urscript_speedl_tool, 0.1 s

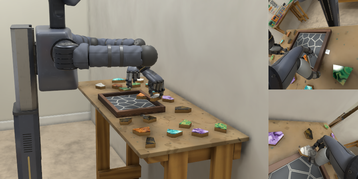R 118 548 1813, 1 100 0, 86 -1 -51, 18, tips 15 24 125, 15 70 126, 7 45 65, -10 42 57, -22 41 52. L -5 548 2040, 4 99 13, 30 -13 94, 62, tips 15 -8 125, 24 -85 125, 6 -85 125, -10 -40 65, -21 -39 58. Base. Camera 623, 0 28 96, 100 -1 0

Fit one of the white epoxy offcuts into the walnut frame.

speedl(in_tool([0.012, -0.136, 0.040, -0.07, 0.02, 0.09]), a=5) # right
rq_move(247) # right
set_thumb([0.000, 0.000, 0.000]) # right
set_index([0.000, 0.000, 0.000]) # right
set_middle([0.000, 0.000, 0.000]) # right
set_ring([0.000, 0.000, 0.000]) # right
set_little([0.000, 0.000, 0.000]) # right
speedl(in_tool([0.114, 0.187, 0.071, 0.34, 0.10, -1.65]), a=5) # left
rq_move(88) # left
set_thumb([0.000, 0.000, 0.000]) # left
set_index([0.000, 0.000, 0.000]) # left
set_middle([0.000, 0.000, 0.000]) # left
set_ring([0.000, 0.000, 0.000]) # left
set_little([-0.004, -0.001, 0.011]) # left
set_base([0.000, 0.000, 0.00])
